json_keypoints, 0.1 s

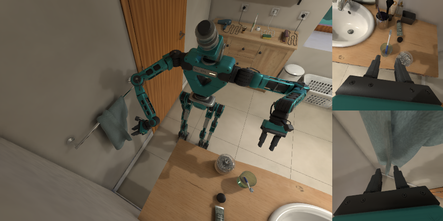R 530 -330 24, 40 -69 -60, -86 -51 0, 34. L 382 434 275, 65 6 -76, 9 -100 0, 41. Camera 865 175 997, -51 -32 -80, -48 88 -5
{"right": {"points": [481.9, -247.8, 96.3, 553.6, -316.7, 23.9, 506.9, -344.1, 24.0]}, "left": {"points": [304.1, 427.0, 365.9, 384.7, 403.6, 275.0, 379.2, 463.9, 274.7]}}

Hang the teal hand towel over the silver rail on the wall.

{"right": {"points": [470.5, -211.9, 110.2, 541.9, -281.1, 37.9, 495.3, -308.4, 38.0]}, "left": {"points": [303.9, 427.0, 365.5, 384.5, 403.5, 274.5, 379.0, 463.8, 274.2]}}
